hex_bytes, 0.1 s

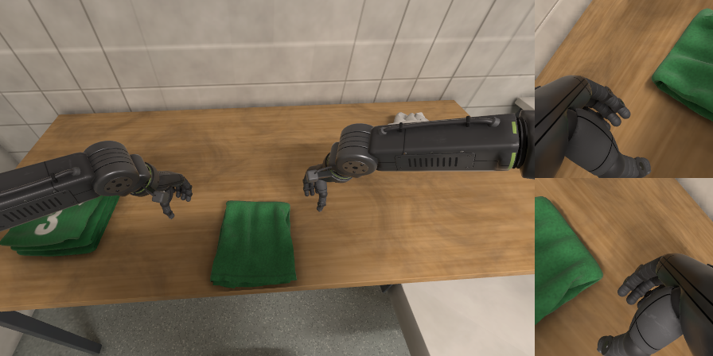R 111 487 369, -3 97 -26, -28 24 93, 45, tips 12 10 104, 18 69 105, 3 68 105, -11 69 102, -23 71 92. L -205 487 351, 1 99 -14, -36 -13 -93, 45, tips 12 -11 105, 18 -68 105, 3 -68 105, -11 -69 102, -23 -70 92. Base. Head 0 48. Camera 1419, 0 74 67, 100 0 0

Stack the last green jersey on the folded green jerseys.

7ED8287F67F27E87F97118008008008008008008008008008008008008008008008008008008008008006F8800800800800800800800800800800800800800800800800800800800800
